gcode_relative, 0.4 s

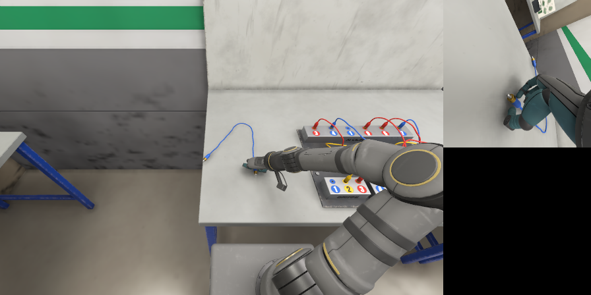R 454 30 0, 35 -12 -93, 31 95 -1, 14, tips 14 20 91, 15 55 92, 6 37 54. Base. Head 0 50. Camera 16 158 652, 64 0 -77, 0 -100 0

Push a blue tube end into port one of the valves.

G91 G1 X0.8 Y0.3 Z10.7 A0.0 B0.0 C0.0 S18.6
M100 (thumb) -0.1 1.3 -0.3
M100 (index) 0.3 -1.4 0.9
M100 (middle) -1.0 -0.6 3.6
